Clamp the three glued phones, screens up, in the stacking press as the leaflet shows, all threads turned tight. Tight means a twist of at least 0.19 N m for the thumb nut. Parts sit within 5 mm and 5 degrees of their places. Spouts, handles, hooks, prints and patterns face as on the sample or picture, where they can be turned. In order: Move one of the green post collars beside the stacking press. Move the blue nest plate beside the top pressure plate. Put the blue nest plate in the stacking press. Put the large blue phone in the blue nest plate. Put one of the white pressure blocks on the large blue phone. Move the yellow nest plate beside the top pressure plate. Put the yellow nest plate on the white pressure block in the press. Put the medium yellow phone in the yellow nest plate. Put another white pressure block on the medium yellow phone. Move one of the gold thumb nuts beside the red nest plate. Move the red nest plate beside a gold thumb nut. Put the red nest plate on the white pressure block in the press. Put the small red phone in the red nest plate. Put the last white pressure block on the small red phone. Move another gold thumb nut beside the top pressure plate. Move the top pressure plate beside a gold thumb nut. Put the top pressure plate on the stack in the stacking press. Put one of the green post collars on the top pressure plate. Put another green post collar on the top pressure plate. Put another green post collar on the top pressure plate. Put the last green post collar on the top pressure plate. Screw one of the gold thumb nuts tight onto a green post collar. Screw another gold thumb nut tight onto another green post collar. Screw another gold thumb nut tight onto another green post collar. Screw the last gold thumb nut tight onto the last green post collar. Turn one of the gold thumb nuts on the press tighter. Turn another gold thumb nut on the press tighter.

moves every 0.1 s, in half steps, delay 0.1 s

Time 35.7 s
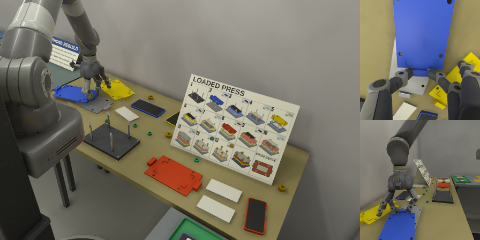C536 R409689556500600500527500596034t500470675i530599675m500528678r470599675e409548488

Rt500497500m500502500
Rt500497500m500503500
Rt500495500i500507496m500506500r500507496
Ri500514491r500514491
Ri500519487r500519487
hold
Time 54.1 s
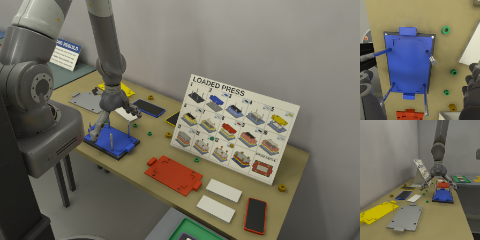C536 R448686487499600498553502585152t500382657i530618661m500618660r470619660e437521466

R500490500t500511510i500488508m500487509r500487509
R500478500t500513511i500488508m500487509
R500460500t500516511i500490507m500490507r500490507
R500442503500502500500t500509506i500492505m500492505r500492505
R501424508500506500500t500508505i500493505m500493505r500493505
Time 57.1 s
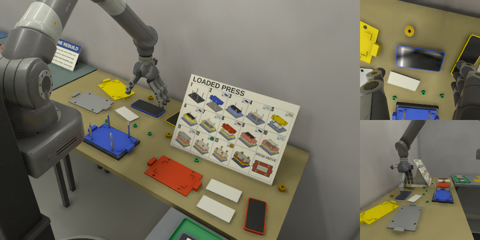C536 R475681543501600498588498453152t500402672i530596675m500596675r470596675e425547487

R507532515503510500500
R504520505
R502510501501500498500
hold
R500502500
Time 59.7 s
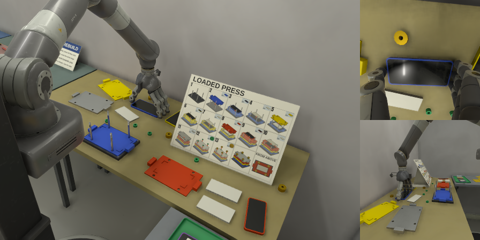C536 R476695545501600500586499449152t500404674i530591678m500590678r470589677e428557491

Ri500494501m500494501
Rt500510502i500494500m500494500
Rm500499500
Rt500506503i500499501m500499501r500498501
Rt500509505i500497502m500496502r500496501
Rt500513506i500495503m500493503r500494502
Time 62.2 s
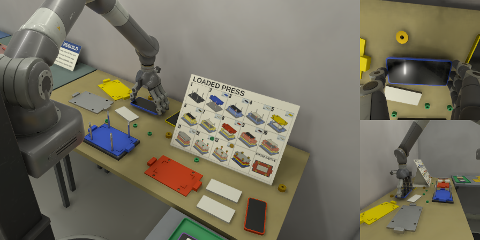C536 R475688543502600499586498449152t500407675i530587678m500587678r470587679e426552489

R480446452
R472450435
R467454426
R466458423499502502500
R467460421
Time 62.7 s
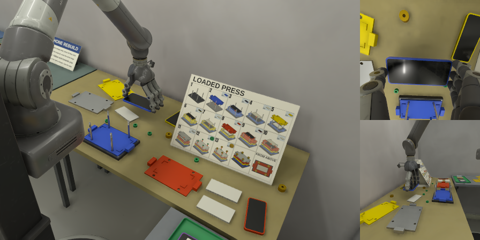C536 R468676528502600500586498449152t500407675i530587678m500587678r470587679e421536481

R467462421
R464464422
R463466420499500502500
R463468420
R464470419
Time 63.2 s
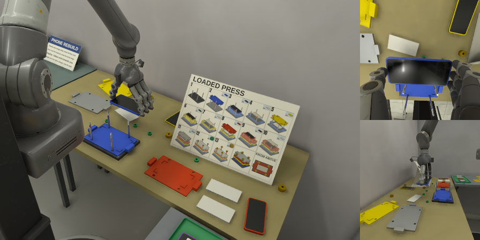C536 R458666504501600500586499448152t500407675i530587678m500587678r470587679e416516464

R463472420
R462476422t500511504r500496501
R464484433
R470492445
R479510461
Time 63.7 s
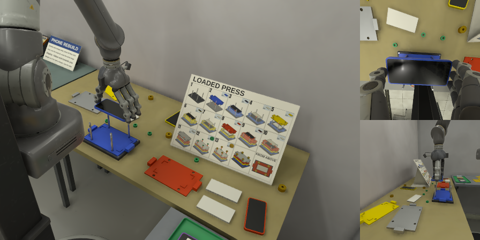C536 R448660485501600500586499448152t500407675i530587678m500587678r470587678e412505450

R483530471499502502500
R488554482
R492572487
R494574491
R498564496
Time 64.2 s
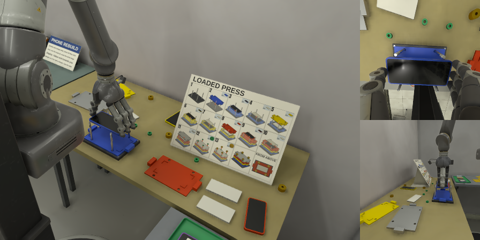C536 R445676480501600499585499448152t500407675i530587678m500587678r470587678e420513460

R500544497
R500524500
R499508502
R500502500
hold
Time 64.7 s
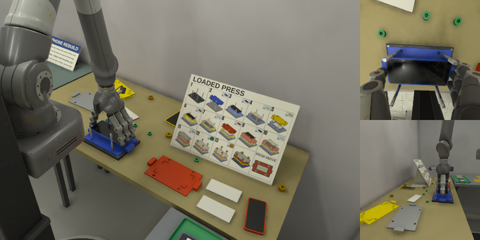C536 R444683480501600500585499448152t500407675i530587678m500587678r470587678e427517465

hold
hold
R500506497
R500514497500498500500
R500516497
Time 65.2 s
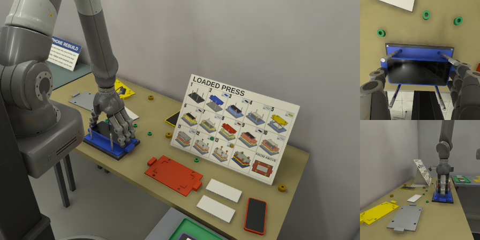C536 R444685479501600499586499448152t500407675i530587678m500587678r470587678e429519466

R498512499
R498506499
hold
Rt500510504i500492503
hold
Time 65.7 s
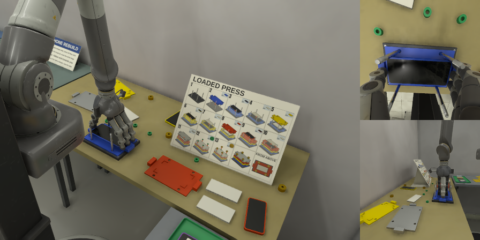C536 R444687479500600500586499448152t500406675i530587678m500587678r470587678e431520467

R501500498t500507503i500494502m500494502r500497501
Rt500503501i500498500m500498500r500499500
R500500500t500500501i500501499m500501500r500501500
Rt500499500i500503500m500503500r500503500
Rt500498499i500504500m500504500r500504499
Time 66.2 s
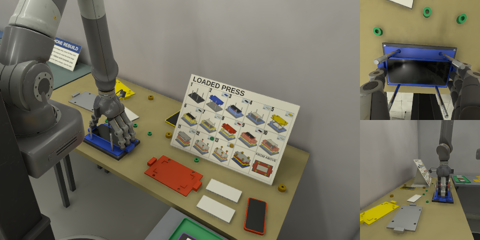C536 R444687479500600500586499448152t500405675i530588678m500588678r470588678e432520467

Rt500496497i500505499m500505499r500505498
Rt500498498i500504498m500505498r500504498
Rt500499500r500503499
Ri500502499m500502499
Rt500501501r500501500
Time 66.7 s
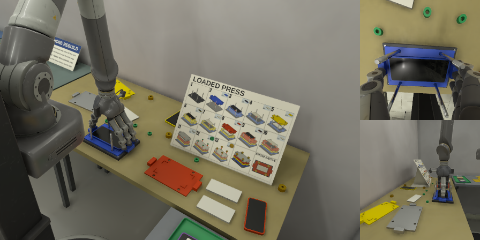C536 R444687479500600500586499448152t500402673i530593676m500594676r470594676e432520467

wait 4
R500498500
hold
R497498500
R497496500
R499492502
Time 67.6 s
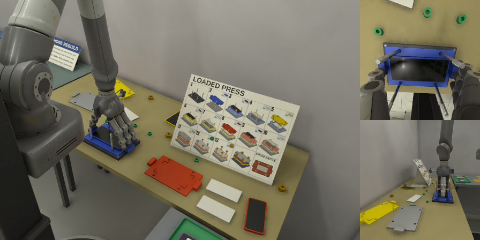C536 R444686479500600500586499448152t500403674i530594676m500594676r470594676e431520466

R499488502
R500486500
R500490500
hold
R500498500
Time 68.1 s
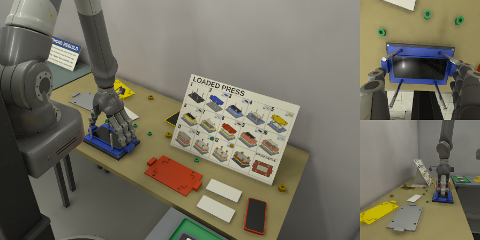C536 R444683479501600500586499449152t500403674i530594676m500594676r470594676e428518465

hold
hold
hold
R500492500
R500482500
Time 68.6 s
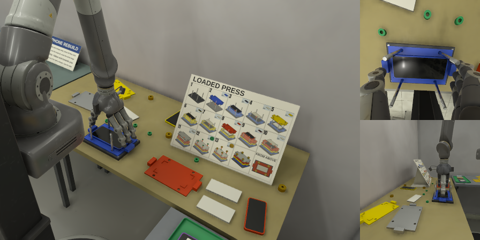C536 R444683479500600500586499448152t500403674i530594676m500594676r470594676e427517465

R501472498
R503470495
R512480489
R520494485
R524500483
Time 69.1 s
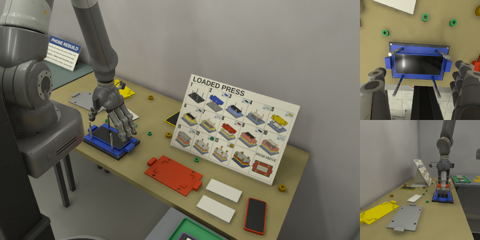C536 R446677478501600500586499448152t500403674i530594676m500594676r470594676e424513460

R521504483
R514516488
R507528493
R503528500
R502520501
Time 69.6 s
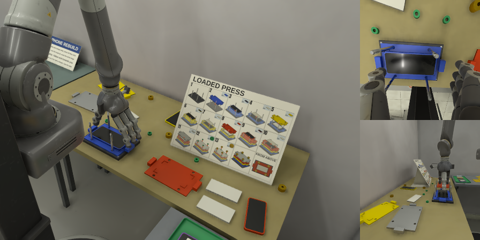C536 R450681475500600499586499449152t500403674i530594676m500594676r470594676e433516462

R500510500
R500504500
hold
hold
hold
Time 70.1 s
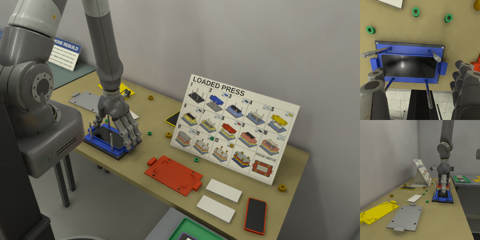C536 R450683475501600500586499448152t500403674i530594676m500594676r470594676e435517463

Rt500501500r500505498
Rt500502501i500498501m500498501r500515492
Rt500503502i500497502m500497502r500517491
Rt500503502i500497502m500497502r500521487
Rr500518487
Rr500512490
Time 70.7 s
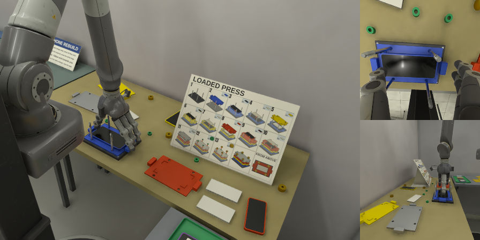C536 R450683475500600500586499448152t500406675i530592678m500592678r470616664e435517463

hold
Rr500504496
R500498500t500504500i500495500m500495500r500504497
R500490500t500512500i500488500m500488500
R501478498i500488500m500488500
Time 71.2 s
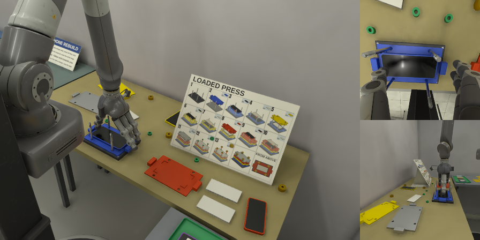C536 R450683475500600500586499448149t500412677i530585679m500585679r470623658e434517462

R504458498t500510499i500489499m500489499
R507440497t500507499i500496499m500496499
R515426493t500499500i500501500m500501500
R526424484t500505502i500494501m500494501r500497503
R540446477t500499500i500498500m500498500r500500499
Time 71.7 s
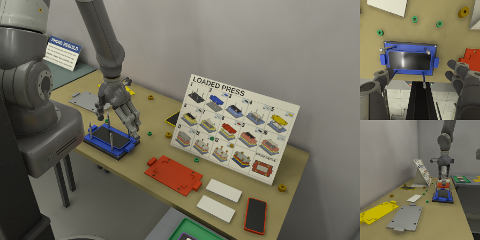C536 R453666473501600500586500448131t500421676i530575678m500575678r470624657e422506450

R555472470t500506501i500495501m500495501r500499501
R572496463t500518501i500487501m500487501r500497503
R581512454t500502500i500499500m500499500r500502498
R585518445498498499500t500497498i500505499m500505499r500503497
R584516439t500492498
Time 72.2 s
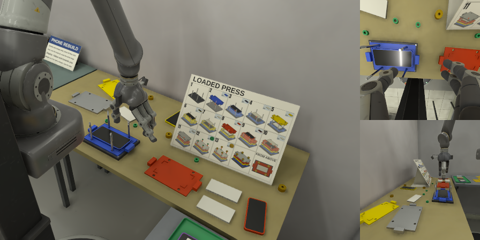C536 R472665462500600500586499449117t500428677i530569679m500569679r470623659e434506446

R582516435r500502498
R580516434
R580516431
R577516432
R578516433
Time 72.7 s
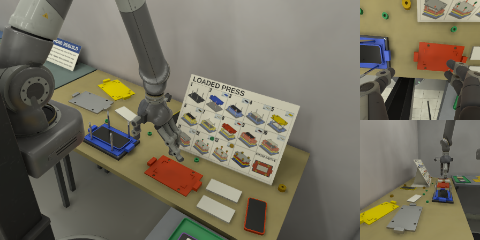C536 R494669443500600500586499449126t500424676i530573678m500573678r470624657e453510441

R578516433
R578516433
R580516431
R580516431498498499500
R578516433
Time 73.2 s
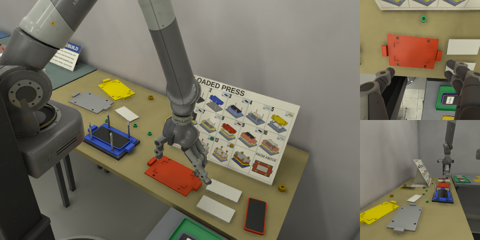C536 R514673426500600499586499450126t500424676i530574678m500573678r470625657e468515434

R577516434e553532473
R576516433e549534471
R577518434e549536468
R575520435e548538465
R561528447e545540470
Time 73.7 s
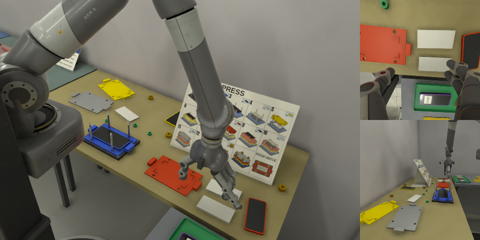C536 R537679406500600499587499450126t500424676i530574678m500573678r470625657e485527424

R543534462e538538477
R524530480500500497500e525528488
R509522494
hold
R500504500
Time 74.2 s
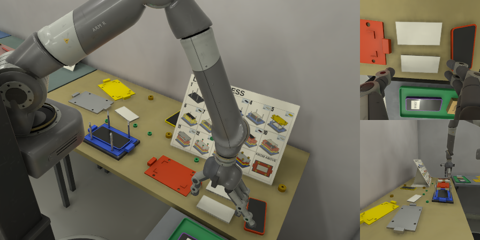C536 R544686401501600499587499450126t500424676i530574678m500574678r470625657e492534421

hold
hold
hold
R500506500
R501512498
R503522500
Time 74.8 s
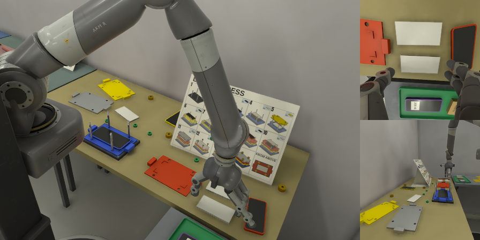C536 R544687401501600499587498450126t500424676i530574678m500574678r470625657e493535421

R503530500
R501528498
R500520500501500498500
R500514500
R498510499
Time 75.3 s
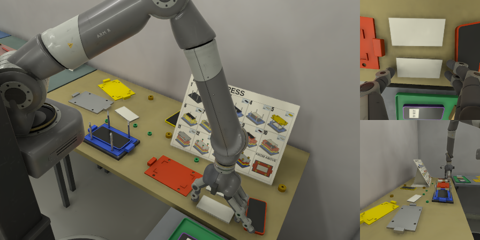C536 R544693400502600499587498450126t500424676i530574678m500574678r470625657e496540419

R500506500
hold
hold
Rt500506500i500496500m500496500
Rt500507500i500495500m500495500
